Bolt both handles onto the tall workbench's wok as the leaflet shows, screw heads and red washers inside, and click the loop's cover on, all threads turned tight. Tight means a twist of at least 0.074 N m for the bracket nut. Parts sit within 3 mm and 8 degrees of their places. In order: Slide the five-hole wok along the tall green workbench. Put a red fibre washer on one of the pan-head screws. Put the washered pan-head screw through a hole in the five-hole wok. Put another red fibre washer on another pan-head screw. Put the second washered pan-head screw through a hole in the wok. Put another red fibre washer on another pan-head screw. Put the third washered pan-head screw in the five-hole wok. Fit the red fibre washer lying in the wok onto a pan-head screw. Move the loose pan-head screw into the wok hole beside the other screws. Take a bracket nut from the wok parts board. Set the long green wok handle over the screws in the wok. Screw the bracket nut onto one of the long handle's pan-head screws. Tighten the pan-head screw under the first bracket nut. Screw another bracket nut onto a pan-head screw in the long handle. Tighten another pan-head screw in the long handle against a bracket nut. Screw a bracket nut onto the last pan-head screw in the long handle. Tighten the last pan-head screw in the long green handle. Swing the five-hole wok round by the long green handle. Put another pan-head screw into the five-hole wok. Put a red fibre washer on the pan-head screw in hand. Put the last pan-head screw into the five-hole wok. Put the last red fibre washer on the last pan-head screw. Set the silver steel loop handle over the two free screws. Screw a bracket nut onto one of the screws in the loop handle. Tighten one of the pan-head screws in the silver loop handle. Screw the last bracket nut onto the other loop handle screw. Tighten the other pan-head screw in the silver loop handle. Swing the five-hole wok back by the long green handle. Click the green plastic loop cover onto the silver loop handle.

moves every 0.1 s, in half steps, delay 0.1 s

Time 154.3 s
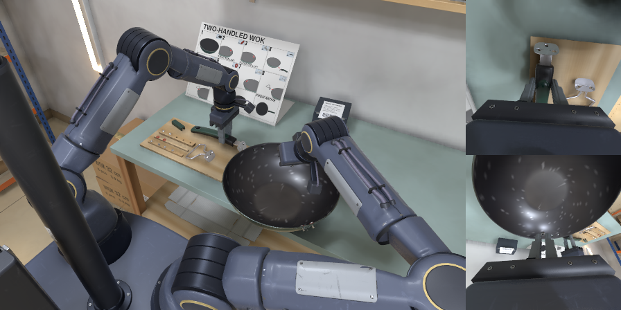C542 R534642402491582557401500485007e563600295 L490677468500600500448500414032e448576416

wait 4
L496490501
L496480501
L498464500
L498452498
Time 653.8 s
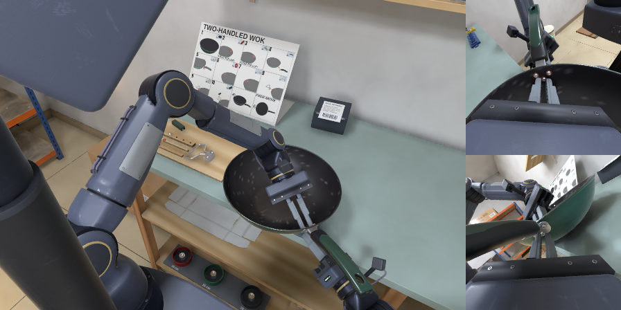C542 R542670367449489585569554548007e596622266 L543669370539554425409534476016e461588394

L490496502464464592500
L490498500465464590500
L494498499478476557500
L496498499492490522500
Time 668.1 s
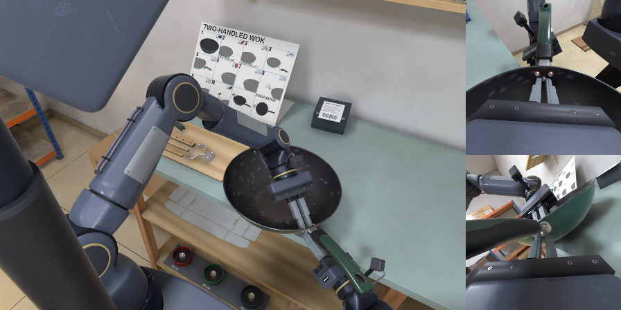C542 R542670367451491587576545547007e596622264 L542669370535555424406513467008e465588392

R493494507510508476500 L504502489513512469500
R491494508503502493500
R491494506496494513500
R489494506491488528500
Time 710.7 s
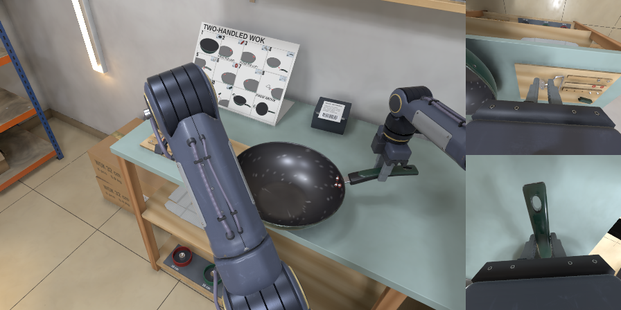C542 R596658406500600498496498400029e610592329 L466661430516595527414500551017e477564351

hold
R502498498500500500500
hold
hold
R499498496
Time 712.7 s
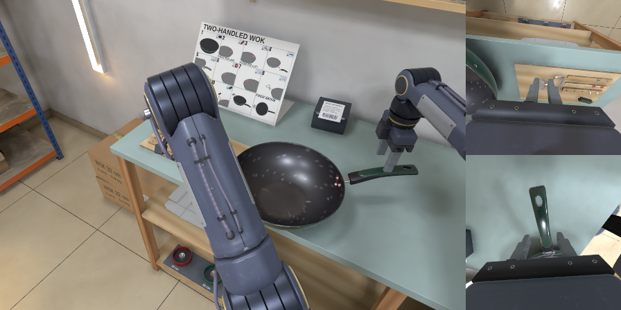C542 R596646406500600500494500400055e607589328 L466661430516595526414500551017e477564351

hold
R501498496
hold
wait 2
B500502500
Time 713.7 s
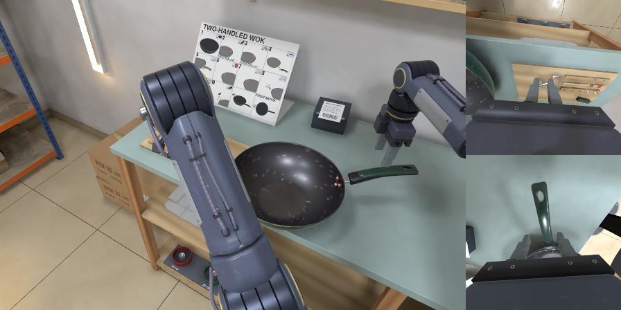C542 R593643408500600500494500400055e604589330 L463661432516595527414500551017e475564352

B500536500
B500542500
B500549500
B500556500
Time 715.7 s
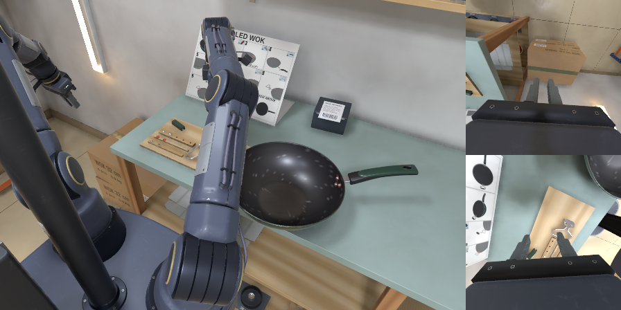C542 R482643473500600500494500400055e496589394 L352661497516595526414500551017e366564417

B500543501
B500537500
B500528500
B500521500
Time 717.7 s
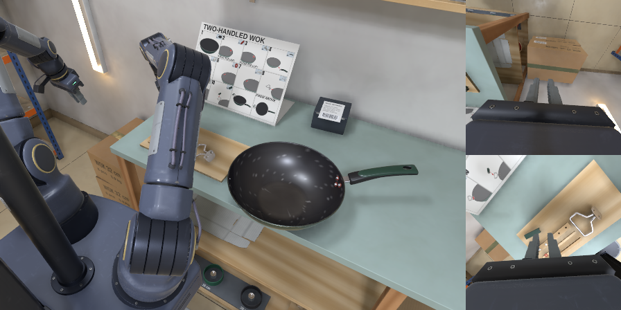C542 R452654480522596519541509409017e471577400 L362662501516595527414500551017e352557424

R460538483508458468500 L575498478
R465544486505464473500 L550498485
R478554490503476481500 L527498491
R489562494500488490500
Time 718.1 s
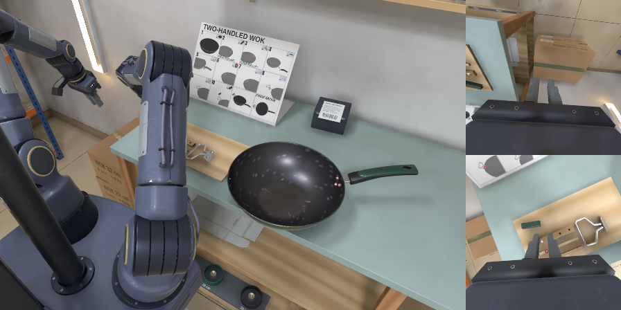C542 R443663477534588532566502425017e462575398 L376661498516595527414500551017e357555423

R499554496 L502498498
R499540496
R501520496
hold
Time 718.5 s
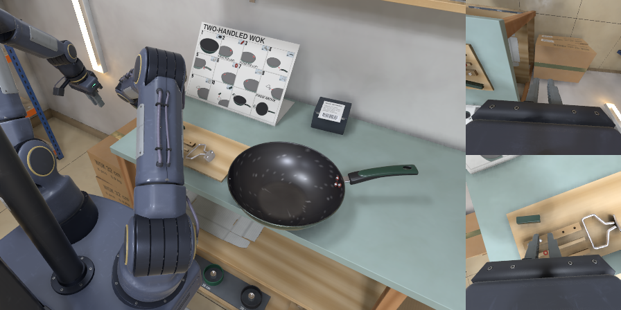C542 R443673477535588533568500427017e459579401 L376661498516595527414500551017e357555423

hold
R500498498
hold
R495500505
R492504510
R494510509
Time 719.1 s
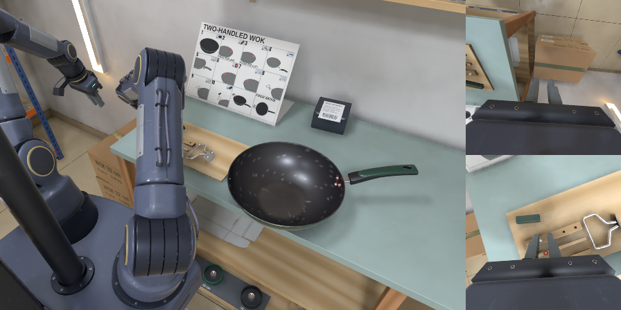C542 R442673477535588533568500427017e458580402 L376661498516595527414500551017e357555423

R497512505502502500500
R500512498
R497512494
R499510494
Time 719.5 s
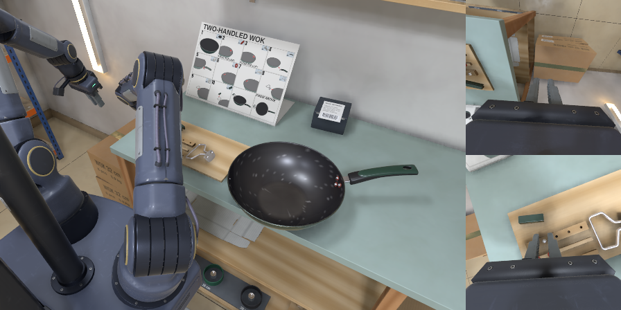C542 R441676479536587533568500426017e457583403 L376661498516595526414500551017e357555423

R502506498
R504504499
R502504500
hold
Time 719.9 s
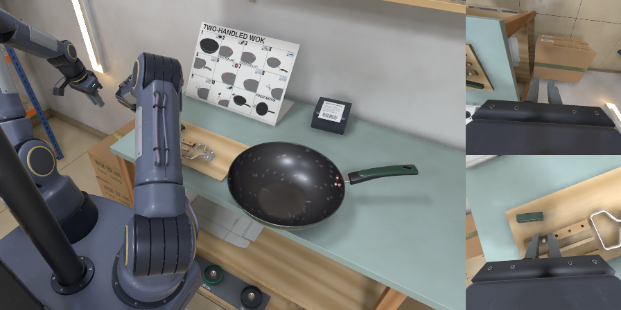C542 R441678479536587533568500426017e456583404 L376661498516595526414500551017e357555423

R499500496
R499500496500500500496
hold
hold
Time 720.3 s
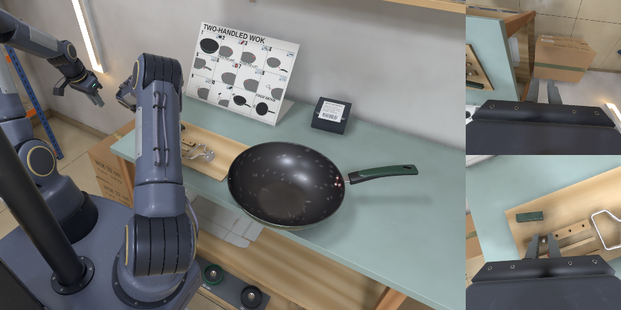C542 R441679478536587533568500426017e456584404 L376661498516595527414500551017e357555423

R502498498
hold
R502498498500500500497
hold
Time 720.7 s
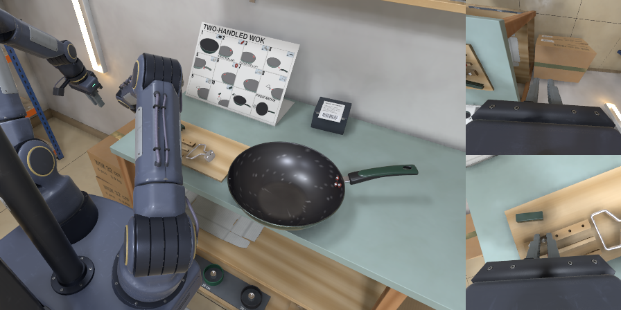C542 R441679479536587533568500426010e456584404 L376661498516595526414500551017e357555423

R500498498500500500497
hold
hold
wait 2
R502490498
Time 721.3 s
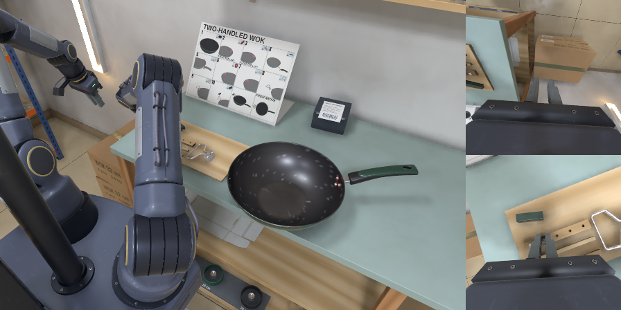C542 R441679479536587533568500426008e456584404 L376661498516595526414500551017e357555423

R502482498
R499468496
R501458496500500502500
R504446491503502508500
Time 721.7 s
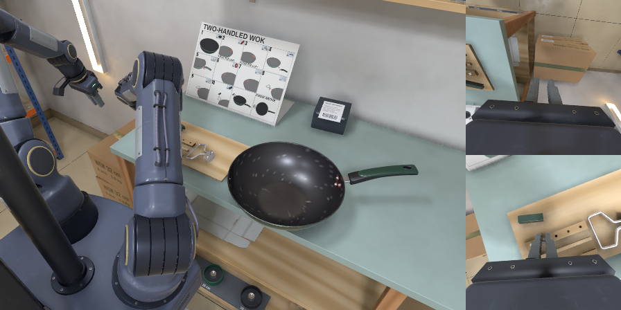C542 R441674479536587533568500426008e457582403 L376661498516595526414500551017e357555423

R512444486507506517500 L505498495
R522450474512514530500 L530498484
R530464464514520542500 L558498471
R535472457513524550500 L584498460
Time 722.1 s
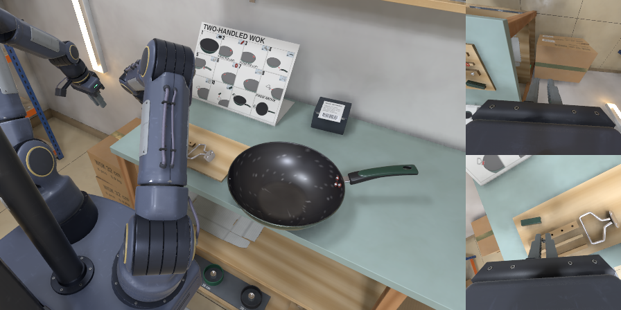C542 R444664475524590536562514423008e464574397 L380662496516595526414500551017e358555423

R537472455512526555500 L597500454
R535472455510526557500 L607500450
R535472455508526557500 L607500450
R535472455506524558500 L605500451
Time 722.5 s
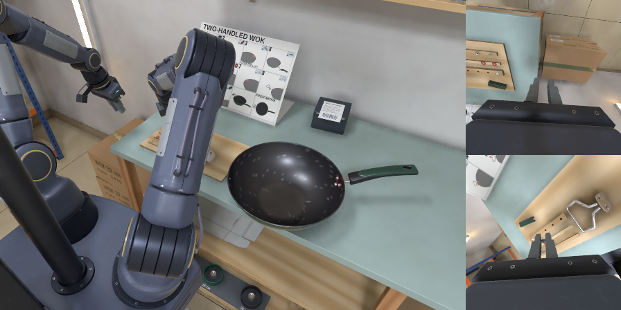C542 R451659467496591542537540416008e483565385 L400662488516595527414500551017e364552421

R537470455504524558500 L607500450
R537470455500522557500 L605500451
R535468455498522557500 L605502453
R537468455496520560500 L597508454
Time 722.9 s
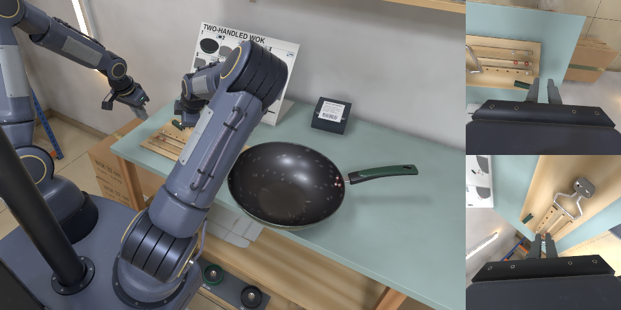C542 R458653458468583546503549413008e504565371 L421662478516595527414500551017e375551420

R536468453495520560500 L586516460500502500500
R535468455492518558500 L554536474
R535468455491516561500 L528552485
R535466455489512561500e584590424 L507554493
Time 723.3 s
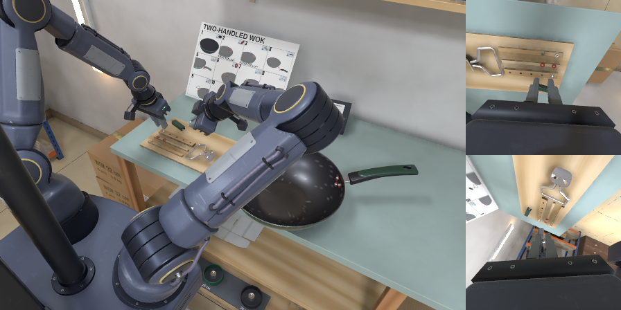C542 R466646449444567549471540413008e525574356 L437668472515595527414499552017e388552420

R536464453489512561500 L502542498
R536464453486510559500 L498522498
R535466457486506557500 L498506498
R527472467488504547500
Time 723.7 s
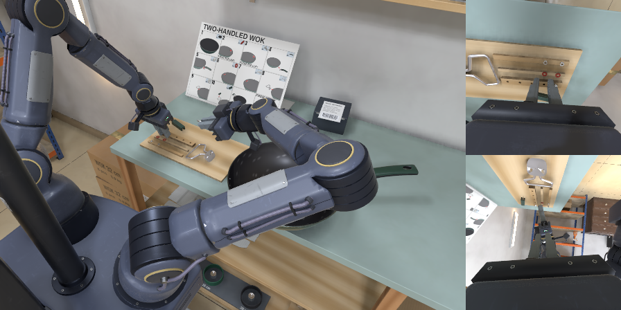C542 R474639440425544550452515414008e539590340 L437675471516595526414500552017e395556424

R518480474490502532500
R507488484495500517500
hold
hold
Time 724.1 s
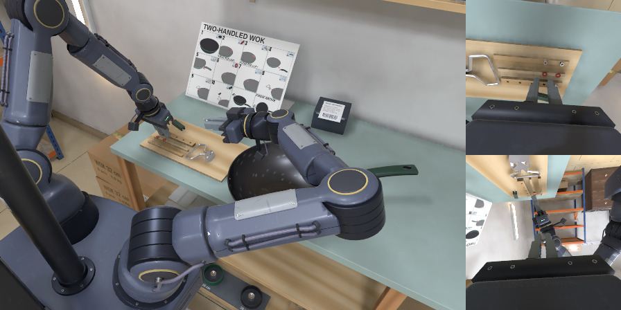C542 R478636435418531549449500414008e543599332 L437675471516595526414500552017e395556424

hold
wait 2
R494500501 L496500501
L494500501
hold
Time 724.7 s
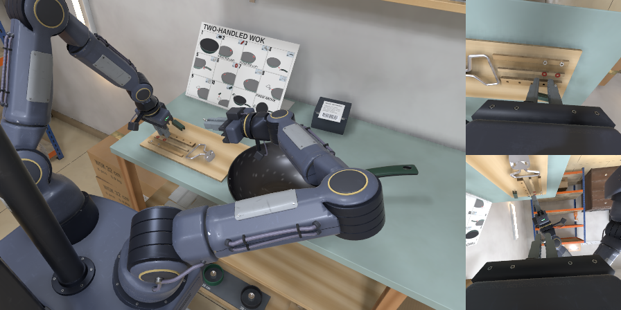C542 R477636436418531549449501414008e543599333 L437675472516595526414500552017e395556424

R498500498
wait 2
L500502500
L500506502
L500508500500502500500
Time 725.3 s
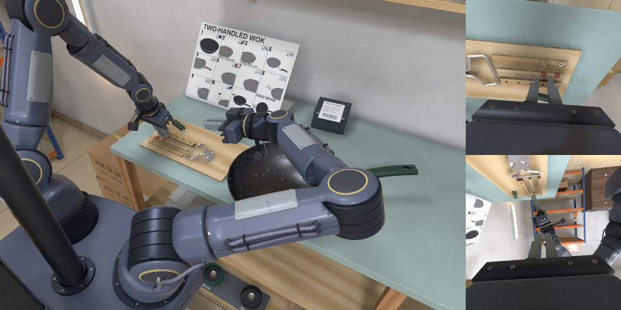C542 R477636436418531549449501414008e543600333 L437675472516595526414500552017e395556424

L497510496
L497510496
L500508498
L500504500
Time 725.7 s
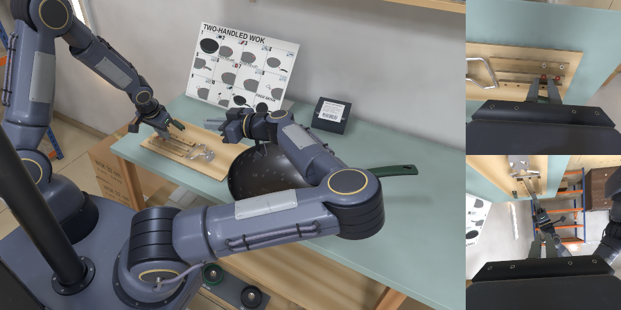C542 R477636436418531549449501414008e543600333 L437678472516595526415500552017e396557425

L498504500
L496504501
L498504498
hold
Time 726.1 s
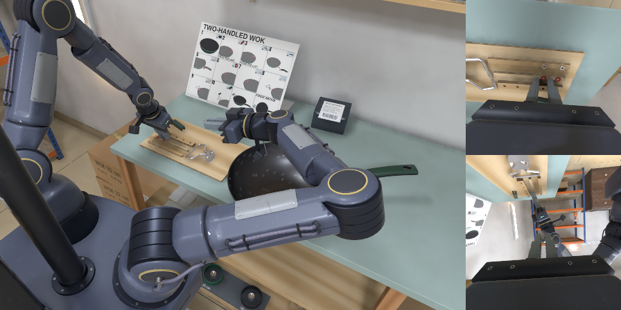C542 R477636436418531549449501414008e543600333 L437679472516595526415500552017e397557426

hold
L498498498502500500497
hold
L498500498500500500500
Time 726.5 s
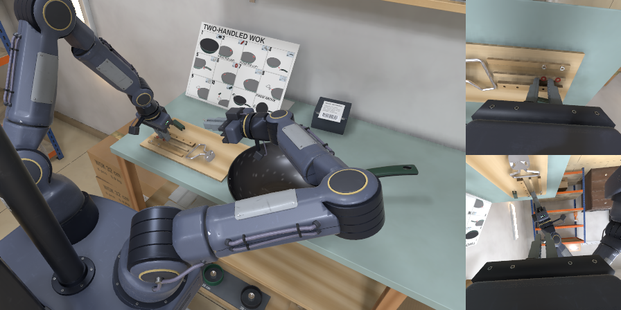C542 R477636436418531549449501414008e543600333 L437679472516595527415499552017e397557426

L498500500500500500497
hold
L500498498500500500497
hold
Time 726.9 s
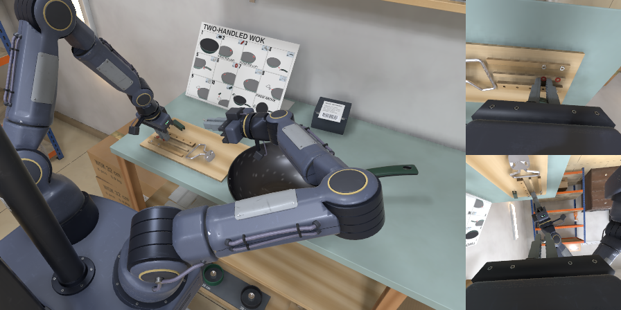C542 R477636436418531549449501414008e543600333 L437679472516595527415499552006e398557426

L500498498500500500497
L498498500
hold
hold
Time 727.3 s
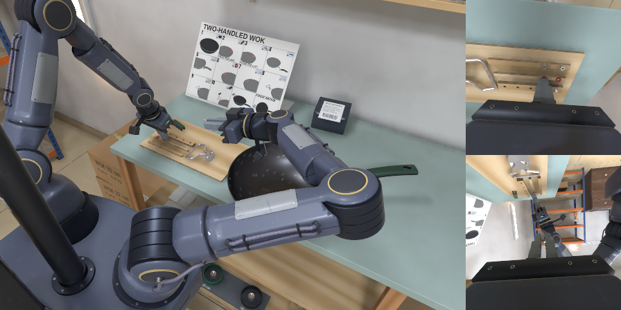C542 R477636436418531549449501414008e543600333 L437679472516595527415499552000e398557426

hold
L498500498500500500517
hold
hold
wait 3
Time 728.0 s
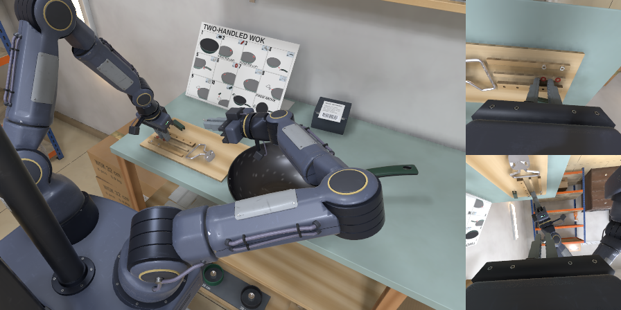C542 R477636436418531549449501414008e543600333 L437679472516595527415499552017e398557426

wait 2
L500500502500500498500
L503500504
L503502504
hold
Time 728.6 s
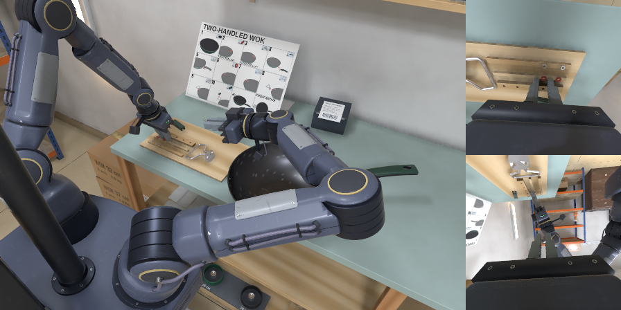C542 R477636436418531549449501414008e543600333 L438679472516595526415500552017e397558426

L498502500
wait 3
L498498498
L495498497
hold
hold
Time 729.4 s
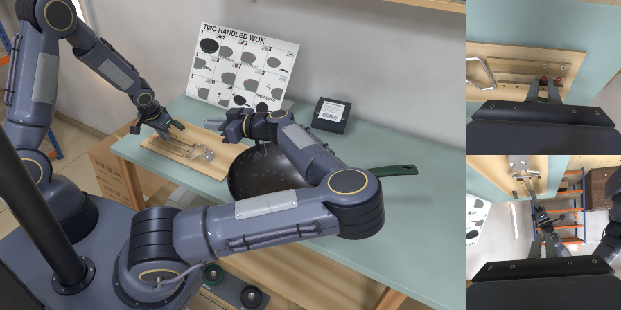C542 R477636436418531549449500414008e543600333 L438679472516595526415500552017e397558426

hold
L500498498500500500497
hold
hold
hold
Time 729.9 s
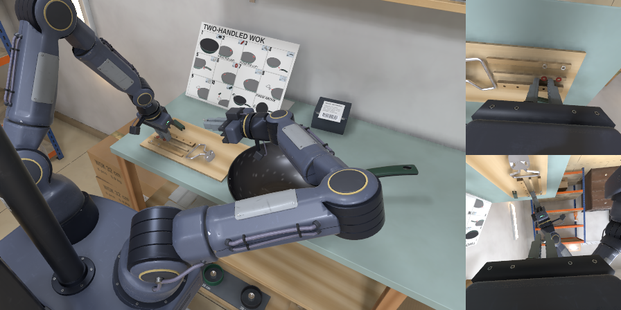C542 R477636436418531549449501414008e543600333 L438679472516595526415500552017e398558426

hold
L498500500500500500497
hold
L498502498500500500497
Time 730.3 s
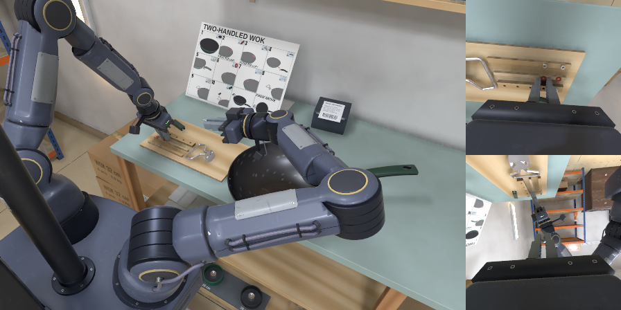C542 R477636436418531549449501414008e543600333 L438679472516595526415500552011e397558426

hold
L498502498500500500497
hold
hold
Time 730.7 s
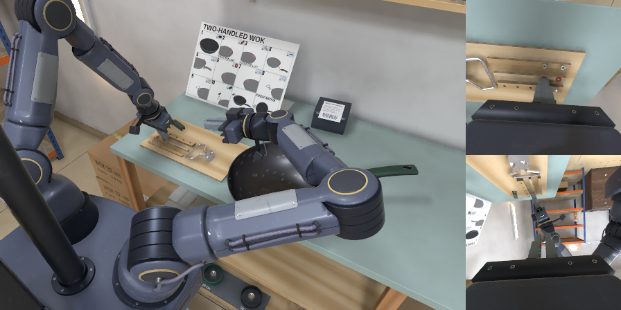C542 R477636436418531549449501414008e543600333 L438679472516595526415500552000e397558426

hold
hold
L498498500
L498494500500500500517
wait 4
